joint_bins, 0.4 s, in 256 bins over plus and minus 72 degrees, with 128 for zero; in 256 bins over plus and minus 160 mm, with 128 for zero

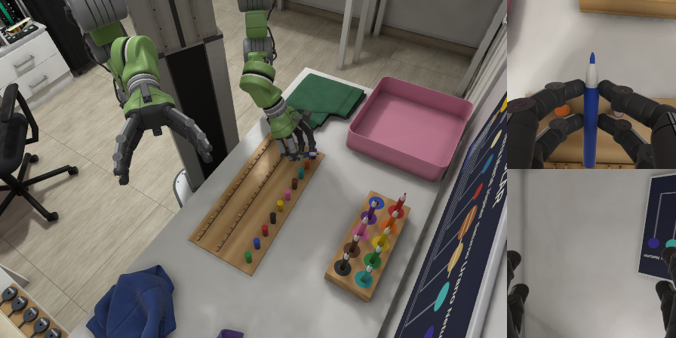R joints -9 -32 58 121 140 84 68, 535 -192 1185, 97 -11 -21, 9 99 -10, 126, tips 18 -74 147, 18 74 147, -18 74 147, -18 -74 147. L joints -25 -34 48 106 108 125 -85, 431 160 887, 44 30 -85, 55 -83 0, 10, tips 18 12 146, 18 -13 146, -18 -13 146, -18 12 146. Torso joints 689. Base. Camera 942 -183 1634, -57 21 -80, 43 90 -7

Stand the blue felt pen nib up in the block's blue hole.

128 128 128 128 128 128 128 255 128 128 128 128 128 128 128 128 128 128 128 128 132 138 107 126 126 77 159 0 128 128 128 128 128 128 128 128 128 128 128 128 128 128 128 128
